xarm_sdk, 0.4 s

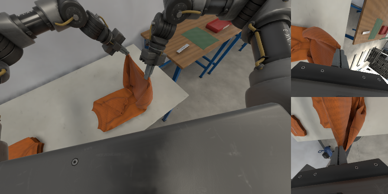R 426 -87 335, -34 36 -87, 28 -84 -46, 2. L 622 -10 334, 18 -55 -82, 25 -78 58, 2. Base. Head -12 62. Camera 113 -13 728, 46 -10 -88, -21 -98 0
right.set_servo_cartesian([426.4, -87.5, 334.8, -152.3, 10.6, 24.0])
right.set_gripper_position(15)
left.set_servo_cartesian([622.1, -10.0, 334.1, 144.9, -0.2, 18.1])
left.set_gripper_position(14)
base.move(0.0, 0.0, 0.0)
head.move(-12.0, 62.0)

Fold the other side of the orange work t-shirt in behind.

right.set_servo_cartesian([430.9, -59.3, 335.3, -152.3, 10.7, 27.7])
left.set_servo_cartesian([621.4, 31.5, 334.5, 144.9, -0.2, 21.8])
left.set_gripper_position(10)
base.move(0.0, 0.0, -3.2)
